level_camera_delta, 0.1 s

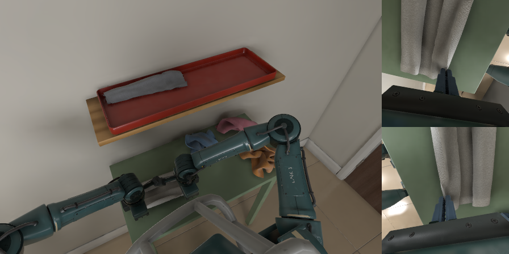R -29 800 380, -3 100 6, -45 -7 89, 4. L -191 801 314, -4 100 6, 44 7 -90, 3. Base. Camera 836, -1 75 67, 100 1 0

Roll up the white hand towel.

R492477517510500505500 L492480515509500505501 B500500500
